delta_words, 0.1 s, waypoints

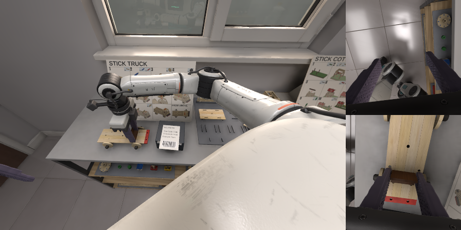R -178 454 280, 0 100 0, 2 0 100, 47. L -404 352 29, 0 100 -1, 3 1 100, 86. Base. Head -33 49. Camera 499, 0 75 66, 100 0 0

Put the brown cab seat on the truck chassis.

R right 0 tipaway 0 open 7 L right 0 tipaway 0 B500500500 E503500
